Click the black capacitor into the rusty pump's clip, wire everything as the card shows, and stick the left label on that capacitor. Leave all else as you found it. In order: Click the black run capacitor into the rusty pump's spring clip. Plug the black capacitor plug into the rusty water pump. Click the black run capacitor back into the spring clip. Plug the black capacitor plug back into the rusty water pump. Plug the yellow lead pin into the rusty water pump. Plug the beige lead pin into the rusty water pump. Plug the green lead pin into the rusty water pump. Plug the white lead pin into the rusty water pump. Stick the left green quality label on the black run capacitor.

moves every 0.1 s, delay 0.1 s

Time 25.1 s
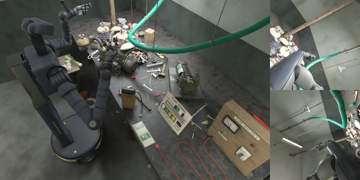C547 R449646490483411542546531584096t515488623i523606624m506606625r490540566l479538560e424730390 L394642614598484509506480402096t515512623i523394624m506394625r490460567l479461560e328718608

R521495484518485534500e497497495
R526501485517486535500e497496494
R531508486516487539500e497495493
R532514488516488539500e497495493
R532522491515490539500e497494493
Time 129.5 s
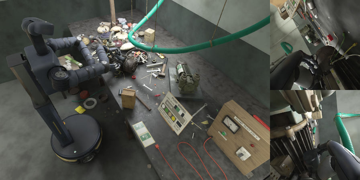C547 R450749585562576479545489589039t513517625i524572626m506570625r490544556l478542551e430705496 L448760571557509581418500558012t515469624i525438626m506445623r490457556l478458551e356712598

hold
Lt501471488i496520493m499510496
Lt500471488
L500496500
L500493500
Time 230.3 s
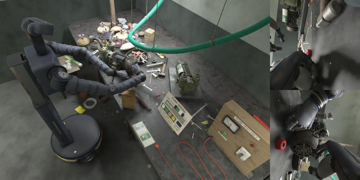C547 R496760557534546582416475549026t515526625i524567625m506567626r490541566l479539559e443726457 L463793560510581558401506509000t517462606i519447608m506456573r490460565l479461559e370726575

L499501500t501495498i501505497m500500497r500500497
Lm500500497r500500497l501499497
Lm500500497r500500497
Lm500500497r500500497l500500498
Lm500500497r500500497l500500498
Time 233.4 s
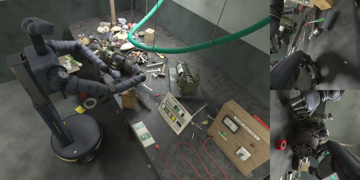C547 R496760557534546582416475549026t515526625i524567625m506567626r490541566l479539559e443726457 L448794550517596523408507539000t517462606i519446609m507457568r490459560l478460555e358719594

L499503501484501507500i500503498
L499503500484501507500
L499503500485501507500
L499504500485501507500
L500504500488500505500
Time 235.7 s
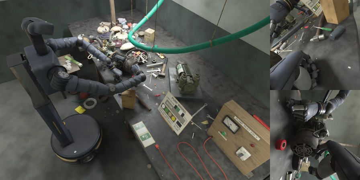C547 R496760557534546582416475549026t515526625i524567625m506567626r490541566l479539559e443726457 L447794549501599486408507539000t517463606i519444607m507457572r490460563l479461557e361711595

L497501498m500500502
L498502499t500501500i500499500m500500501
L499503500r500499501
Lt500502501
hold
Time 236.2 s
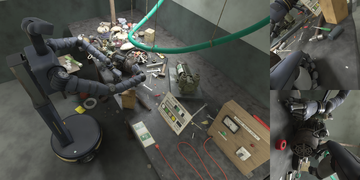C547 R496760557535546582416475549026t515526625i524567625m506567626r490541566l479539559e443726457 L446795548502599486408507539002t517465605i518439608m506457574r490460566l479461559e360711595

hold
L501502503
L503501505t500503502
L504500506
L505500506
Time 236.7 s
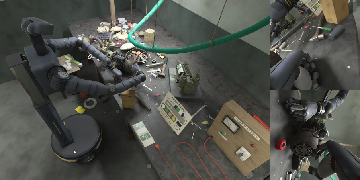C547 R496760556535546582416475549026t515526625i524567625m506567626r490541566l479539559e443726457 L447795550501599486408507539004t519467606i518439608m506457574r490460566l479461559e360712595

L503500504t498502502
hold
Lt498501501
hold
Lt499496500i500504500
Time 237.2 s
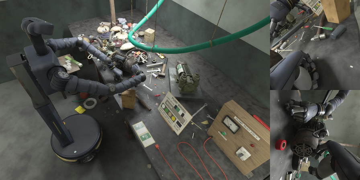C547 R496760557534546582416475549026t515526625i524567625m506567626r490541566l479539559e443726457 L448794550501599486408507539005t518468607i518439608m506457574r490460566l479461559e360712595

L501498502t499495500i500505500
L502496503i501505500
Li500505500
Lt501499499i501505499
Lt501498499i501505499
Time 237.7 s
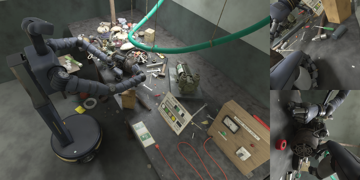C547 R496760557534546582416475549026t515526625i524567625m506567626r490541566l479539559e443726457 L448793551501599486408507539000t517463607i519446609m506457574r490460566l479461559e360712595

Lt500501499i500501499
Lt500500499i500501499m500500498r500500498l500499499
Lt500498499i500503499m500500497r500500497l501499498
Lm500500497
Lm500500497r499499498l500500498
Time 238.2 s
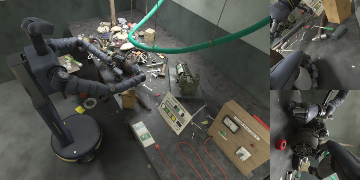C547 R496760557534546582416475549026t515526625i524567625m506567626r490541566l479539559e443726457 L448793551501599486408507539000t517463606i519447609m506457571r491460563l479460558e360712595

Ll500500498
Lr500499499
Lr500500499
L500501500
L500502500
L500503500
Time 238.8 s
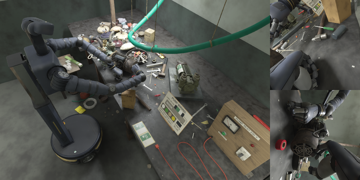C547 R496760557534546582416475549026t515526625i524567625m506567626r490541566l479539559e443726457 L448794551501599486408507539000t517463606i519447609m506457569r490459562l479460556e360712595

L500504500
L500504500
L500504500
hold
hold
hold
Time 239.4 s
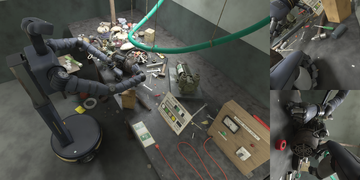C547 R496760557535546582416476549026t515526625i524567625m506567626r490541566l479539559e443726457 L449795551502599486408507539000t518463606i519448608m506457569r490459562l479460556e360713594

Lt500496498i501505497
Lm500500499r500500499
Ll500499499
Lt500495499m500500499
Li501506497m500499498r500499498l500499498
Lt500494498
Lt501493498i502507496m500500497r500499498l500500498
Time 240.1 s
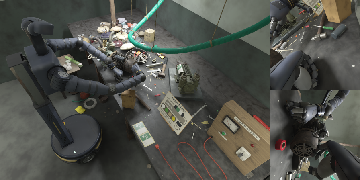C547 R496760557534546582416476549026t515526625i524567625m506567626r490541566l479539559e443726457 L449795551502599486408507539000t518463606i519448608m506456567r490458560l478459554e360713594

hold
Lt501492497i501508495m500500497r500499498l500499498
L497498500502501499500t501491496
L493489501506502498500i498508494m500499500l501500500
L490483502510503496500t501490495i498509494
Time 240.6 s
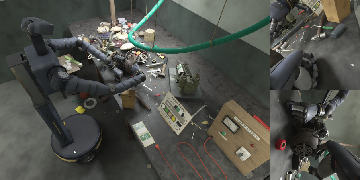C547 R496760557534546582416475549026t515526625i524567625m506567626r490541566l479539559e443726457 L447793552503599490409507540000t518462606i523449608m506456564r490457557l478458552e360710596

L486484503513504494500t501489494
L484487503515506494500i499510493
L484489504516506493500t502488494i500511492m500500499l500499499
L485490505516506493500t502488493i501512491r500500499
L485490504517506493500
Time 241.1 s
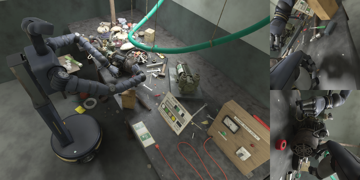C547 R496760557534546582416475549026t515526625i524567625m506567626r490541566l479539559e443726457 L440786555516597517414505551000t516462606i520448609m506455564r490457557l478458552e353706602

L485490504517506493500
L485490504516506493500
L488489505515505492500
L492489507514506490500
L494489508514507489500
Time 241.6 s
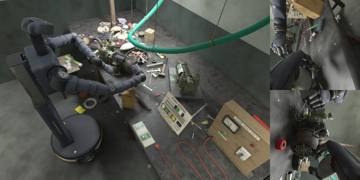C547 R496760557534546582416475549026t515526625i524567625m506567626r490541566l479539559e443726457 L434779558533585541421501561000t516462606i519448609m506455564r490457557l478458551e345708606

L495489509513506488500
L497489509513506488500e486504505
L497489510513507488500
L497489509513507488500
L497489509512506488500
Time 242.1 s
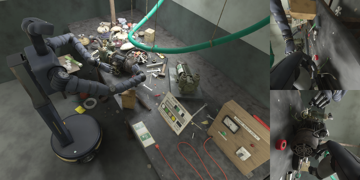C547 R496760557534546582416475549026t515526625i524567625m506567626r490541566l479539559e443726457 L432772564556562554430502571000t516462606i519448609m506455564r490457557l478458551e336711608

L497490510512506489500
L497492509511506490500
L500493508510505490500
L502496507508504492500i503513490m500500499r499499499
L505498506506503493500e496505499
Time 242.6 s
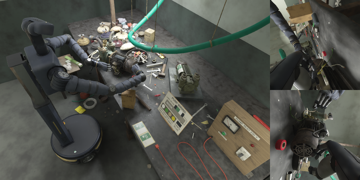C547 R496760557534546582416475549026t515526625i524567625m506567626r490541566l479539559e443726457 L433767569572539558437500578000t516462606i519448609m506455564r490457556l478458551e329714609

L506500507505502493500e498506498
L507502507505502493500
L507502507506502493500
L507501507506502493500
L508501506505502493500
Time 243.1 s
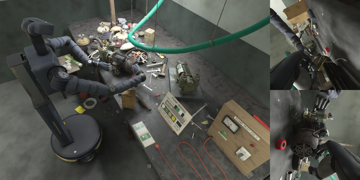C547 R496760557534546582416475549026t515526625i524567625m506567626r490541566l479539559e443726457 L437767573578523558440500580000t516462606i519448609m506455563r489457556l478458551e327719608

L508502506505502493500
L507502506504502493500
L504501504503501495500
L501500502
hold
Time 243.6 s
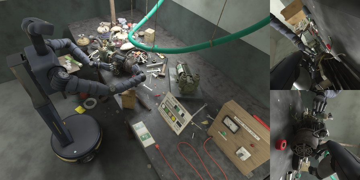C547 R496760557534546582416475549026t515526625i524567625m506567626r490541566l479539559e443726457 L440767575581512557442500582000t516462606i519448609m506455563r489457556l478458551e327722606

hold
hold
L502501501
hold
L502501500
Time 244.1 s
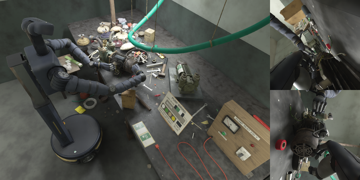C547 R496760557535546582416475549026t515526625i524567625m506567626r490541566l479539559e443726457 L440767575581512557442500582000t516462606i519448609m506455563r489457556l478458551e327723606

hold
L501502501
hold
L501502501
L501503501
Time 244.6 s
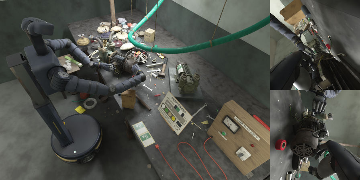C547 R496760557534546582416475549026t515526625i524567625m506567626r490541566l479539559e443726457 L440768575581512557442500582000t516462606i519448609m506455563r489457556l478458551e328723606

L501503501
L501504501
hold
hold
hold
hold
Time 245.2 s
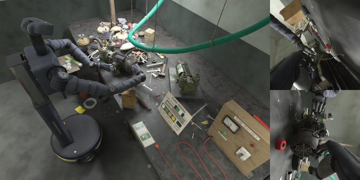C547 R496760556535546582416476549026t515526625i524567625m506567626r490541566l479539559e443726457 L440768575581511557442500582000t516462606i519448609m506455563r489457556l478458551e328723605

L500502501
hold
L500503501
hold
hold
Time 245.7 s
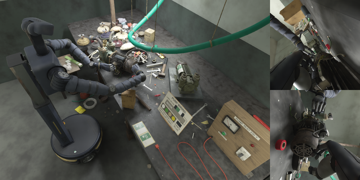C547 R496760556535546582416475549026t515526625i524567625m506567626r490541566l479539559e443726457 L440768575581511557442500582000t516462606i519448609m506455563r489457556l478458551e327723605

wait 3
L500502501
L500500501
L500499501
L501498501
hold
hold
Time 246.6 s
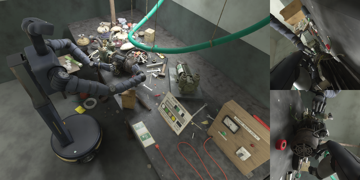C547 R496760557534546582416475549026t515526625i524567625m506567626r490541566l479539559e443726457 L440768575581512557442500582000t516462606i519448609m506455563r489457556l478458551e327723606

hold
hold
L500500501
hold
L500501501
L500502501
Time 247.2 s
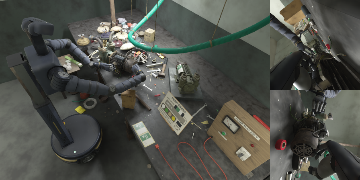C547 R496760556534546582416475549026t515526625i524567625m506567626r490541566l479539559e443726457 L440768575581512557442500582000t516462606i519448609m506455563r489457556l478458551e327723606

L500503501
L500504501
hold
hold
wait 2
L499503501
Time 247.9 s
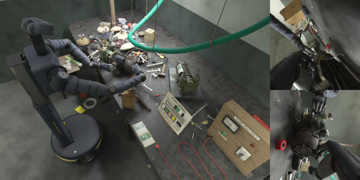C547 R496760556535546582416475549026t515526625i524567625m506567626r490541566l479539559e443726457 L440768575581511557442500582000t516462606i519448609m506455563r489457556l478458551e327723605

hold
L498503501
hold
hold
hold
